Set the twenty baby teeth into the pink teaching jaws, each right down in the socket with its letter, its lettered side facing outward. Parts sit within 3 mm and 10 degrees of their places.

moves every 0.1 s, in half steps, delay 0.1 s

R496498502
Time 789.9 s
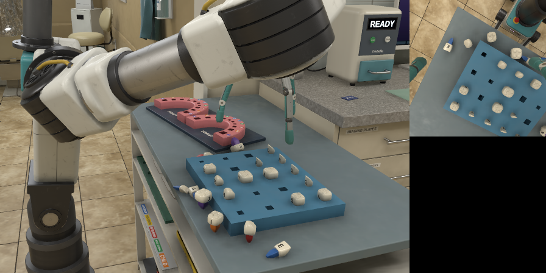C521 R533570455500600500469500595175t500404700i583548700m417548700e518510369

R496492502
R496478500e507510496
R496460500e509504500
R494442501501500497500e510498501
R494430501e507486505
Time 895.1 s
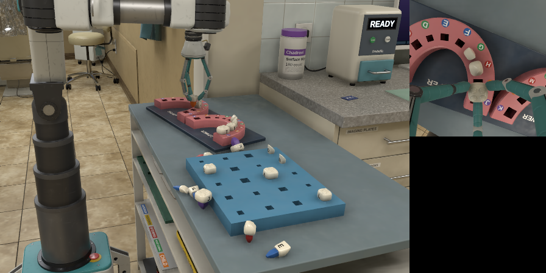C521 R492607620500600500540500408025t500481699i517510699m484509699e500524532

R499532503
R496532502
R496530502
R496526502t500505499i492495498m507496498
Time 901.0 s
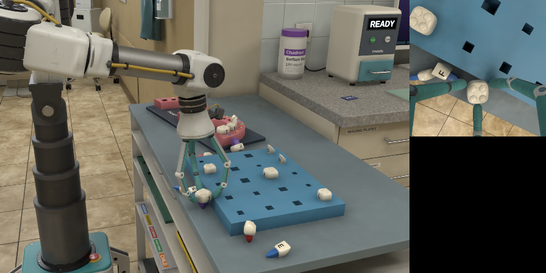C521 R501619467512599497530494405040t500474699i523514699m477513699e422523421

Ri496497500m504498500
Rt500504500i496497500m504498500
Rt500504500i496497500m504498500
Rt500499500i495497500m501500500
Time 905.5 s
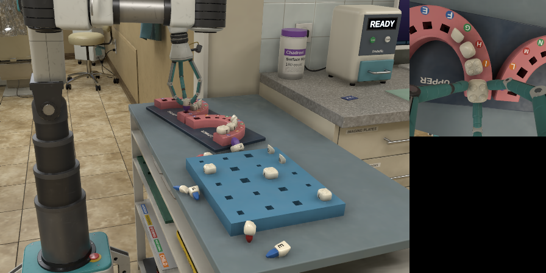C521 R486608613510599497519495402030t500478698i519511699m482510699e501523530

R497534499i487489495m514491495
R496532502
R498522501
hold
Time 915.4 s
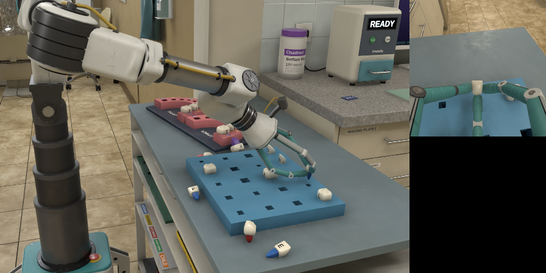C521 R564610483575564514483539410011t500485699i510507698m492504698e442524427

Rt501509497i491489495m500498500
R497502499496492502500t501508498i494491497m500499500
R500510496493480504500t501508498m500499500
R501518490490476503500t501507498i495492497
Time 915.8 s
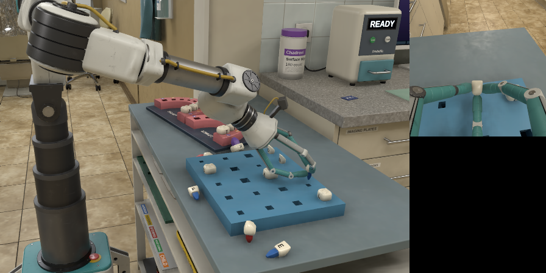C521 R564610483575565515485538409012t500485699i510507698m491504699e443524427

R502526492492480502500m499500500
R503526496495488503500
R500524500495494507500i495493497
R499516503494498514500t500505498i497494498m499501500
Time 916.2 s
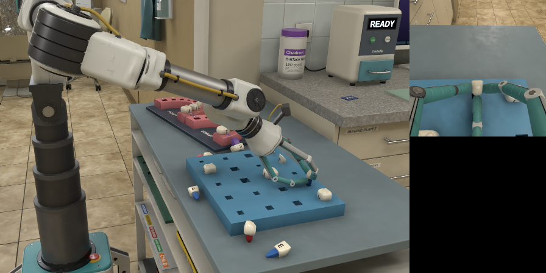C521 R565615481571568520493534406013t500485699i510507698m490505699e444525427

R500506504491500525500t500504499i498496499m502500499
R503498505488502533500
R505494504487502539500t500505499
R505492504486502542500
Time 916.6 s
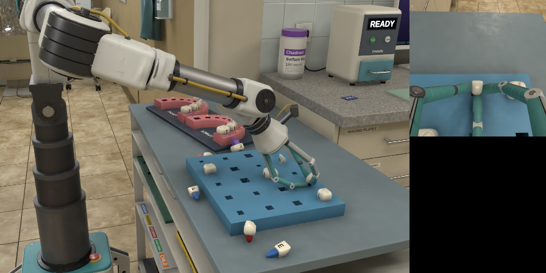C521 R565617481560579516488528405013t500484699i510507699m491505698e449527430

R503492505486502542500
R504494507486502542500
R506494506486502542500
R506494506484502543500
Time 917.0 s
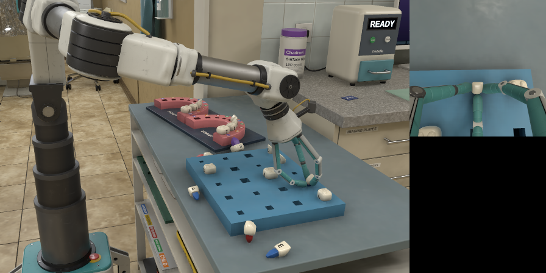C521 R565617481540591509482518403013t500484699i510507699m492505698e458529435

R507496505484502543500
R507496505484502543500
R507496505486502542500
R506496506487502539500m501499500
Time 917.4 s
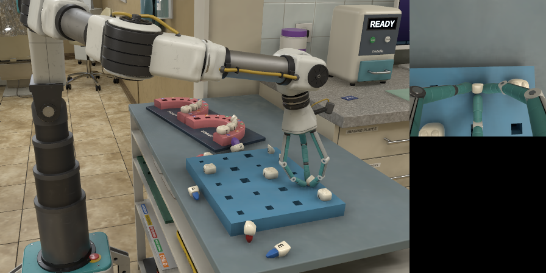C521 R565617482520598503479507403013t500484699i511507699m492505698e467530443

R505496504488500533500m501500500
R502496504490500524500t500502499i499498499
R499496503494500514500t500499500i500499500m499500500
Ri501500500m498501500
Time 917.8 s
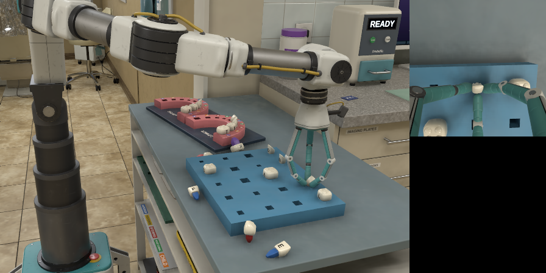C521 R565618482503600498478498403013t500484699i511507699m492505698e478531453

Rt500498500i501501500m497501500
Rt500498500i502501500m497502500
Rt500497500i503502500m497502500
Rt500494500i508504500m491505501
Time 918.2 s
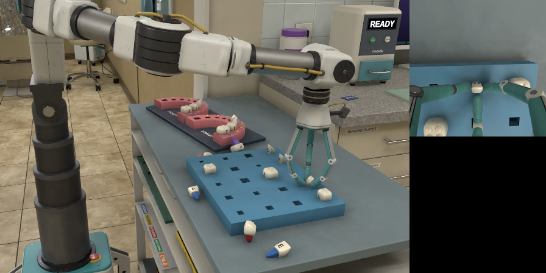C521 R565618482501600497478497403018t500481699i512508699m489506698e480531455

Rm491505501
Ri506502500
Ri503501501m496502501
hold
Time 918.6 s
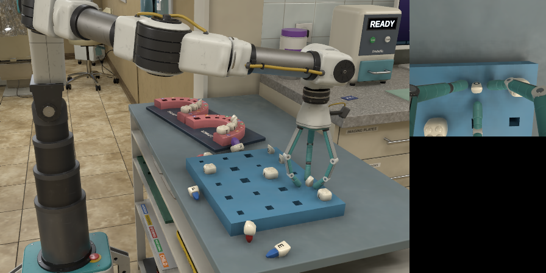C521 R565618482501600497478497403036t500476699i521513700m479512700e480531455

Rt500500501m499501501
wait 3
R499498503500486500500
R501496502501470502500
R504496503503448501500
R506496503504438503500
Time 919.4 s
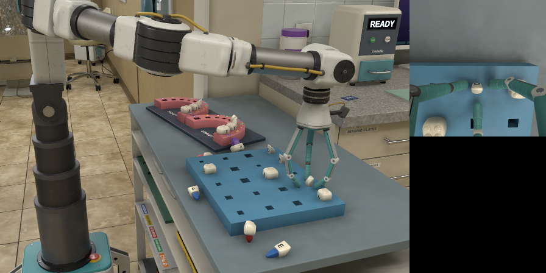C521 R565618482501600497483497401036t500476700i521512700m479512700e480531456

R505496504504438503500e509498513
R505496504503450501500t500504500i497498500m503498500
R501496502502468499500t500506500i495497500m505497500
R498496501502484499500t500506500
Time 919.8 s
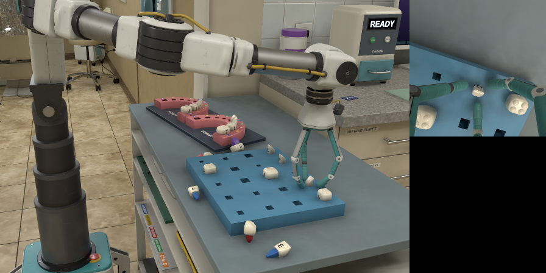C521 R566617482500600499515499401035t500476700i521512700m479512700e481531457

Rt500506500i495497500m505497500
R498496501500498500500t500506500i495497500m505497500
Rt500506500i495497500m505497500
Rt500506500i495497500m505497500
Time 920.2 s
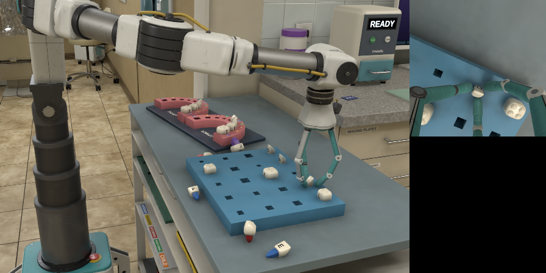C521 R566617482500600500523500403019t500485700i514508700m486508700e481531457

Rt500501500i495497500m505497500
Rt500503499i498499499m502499499
Rt500508497i493496497m508496497
Rt500513495i487493494m513493494
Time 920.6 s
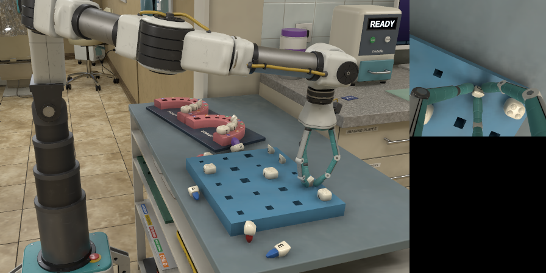C521 R566617482500600500523500403014t500487700i512506700m488507700e481531457

Rt500515494i484491493m517490492
hold
Rt500513496
Rt500512496m516490493
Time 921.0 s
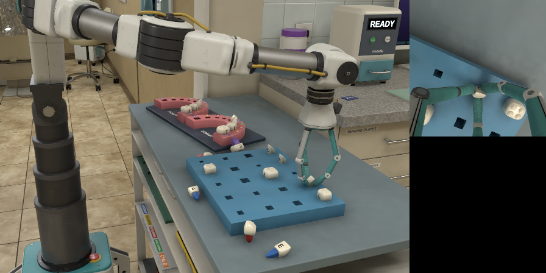C521 R566617482500600500523500403011t500489699i511506699m489507699e481531457

hold
hold
R496472500
R496446502
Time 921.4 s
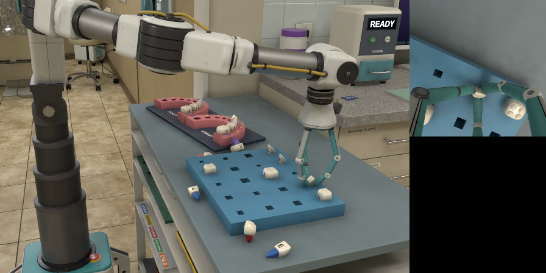C521 R566617482500600500523500403011t500489699i511506699m489506699e481531457

R494414510
R486398525500498500500
R472412563500492500500
R456436601500488500500
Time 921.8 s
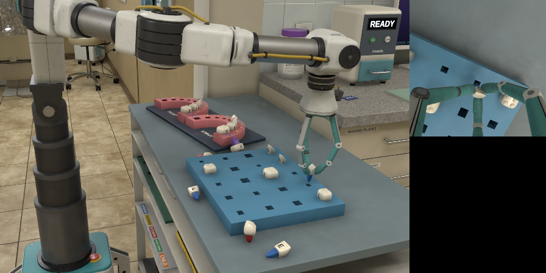C521 R566607483500600500523500403011t500489699i511506699m489507699e480527456

R444466632500484500500
R436484648498484501500
R435492653500484500500
R434496656501484502500
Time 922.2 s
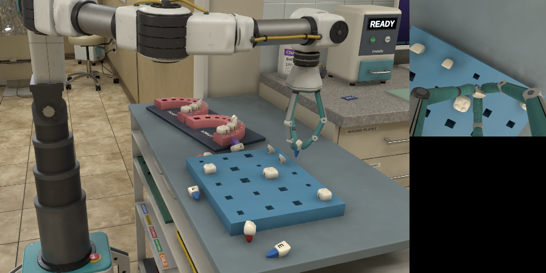C521 R558600504501600500531499405011t500489699i511506699m489507699e482525458

R431496655501482502500i484492494e533500548
R432498657501482502500
R432498657500482500500
R434498656500484500500
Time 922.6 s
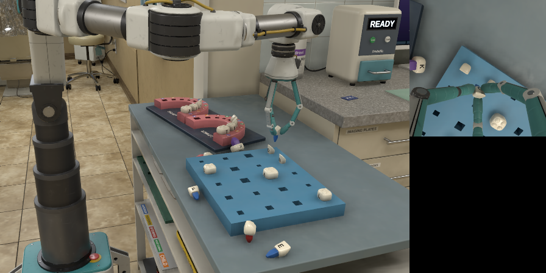C521 R549600529500600500540500408011t500489699i510506699m489507699e488525466

R431498655500484500500
R433498654501484502500
R431498655503482501500
R433498654503482501500
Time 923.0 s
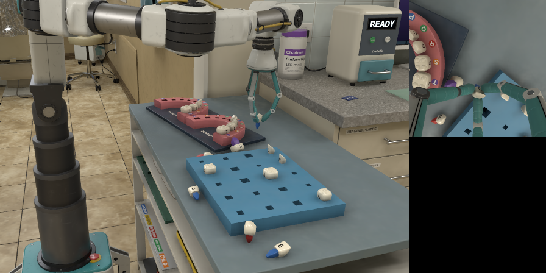C521 R540600550500600499547499412011t500489699i510506699m489507699e493526476

R432498657502482499500
R433498654500484500500
R436504648500484500500
R443514631500486500500
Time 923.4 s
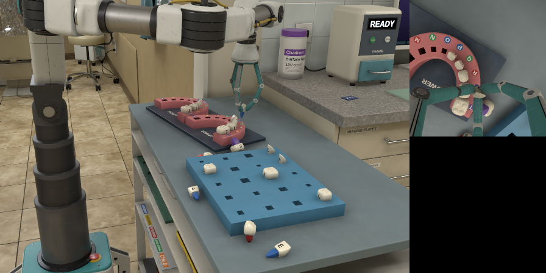C521 R531600575500600500555500416011t500489699i510506699m489507699e499527493

R458530595502488499500
R474540557e503516548
R486534525
R493520508
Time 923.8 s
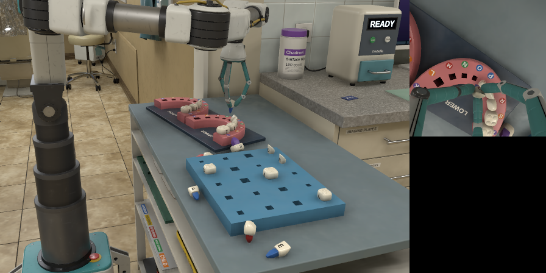C521 R524604593500600500561500421011t500489699i510506699m489507699e501529507

hold
hold
Rt500511496i483493493
R498498501
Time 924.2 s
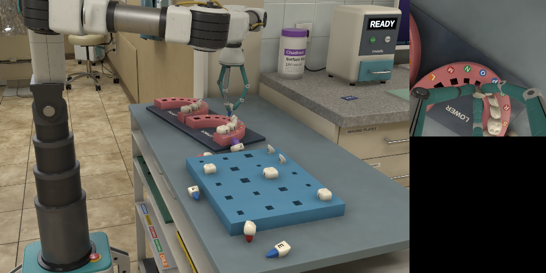C521 R524606594500600500561500421011t500489699i510506699m489507699e501530508

R498504501
R497516504
R497528504
R497534504t500511497i485491494m518490493
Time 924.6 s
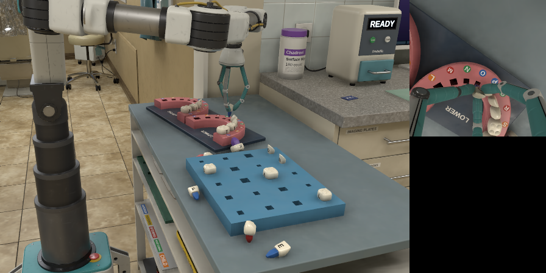C521 R524607594500600501561500421011t500489699i510507699m488506700e501530508

R497534504
R496536502498498501500
R497528504
R496514502
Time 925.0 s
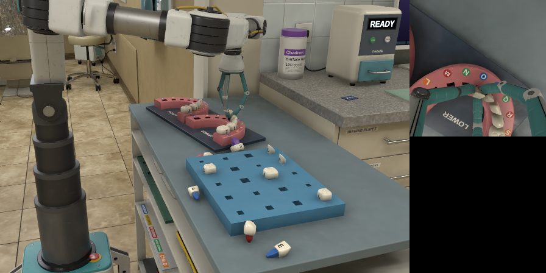C521 R524613594500600500561500421011t500489699i510506699m489507700e501533508

hold
R498500501
hold
hold
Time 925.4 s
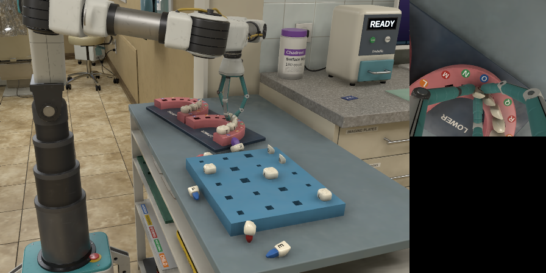C521 R524615594500600500562500421011t500489699i510506699m489507700e501534509

Rt500508497i488494495m514493494
Rt500503499i496498498m505497498
Rt500499500i501500500m499500500
Rt500499500i501501500m499501500
Rt500498500i501501500m499501500
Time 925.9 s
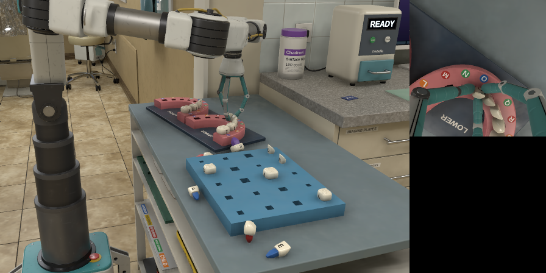C521 R524615594500600500562500421013t500488700i511507699m488507700e501534509

Rt500498500i502501500m498501500
Rt500494500i505503500m495503500
Rt500493500i506503500m494504500
Ri504502500m496502500
